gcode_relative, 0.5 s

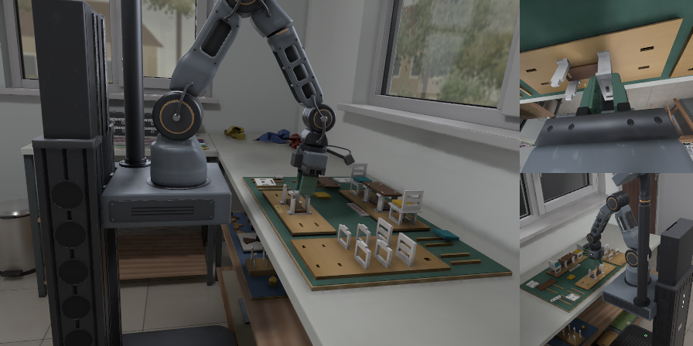R 383 -40 92, -10 -1 -99, 0 -100 1, 20. Base. Camera 49 -905 372, 23 94 -26, 97 -22 6

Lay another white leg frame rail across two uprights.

G91 G1 X-0.7 Y-0.3 Z-7.0 A0.0 B0.0 C0.0 S0.1
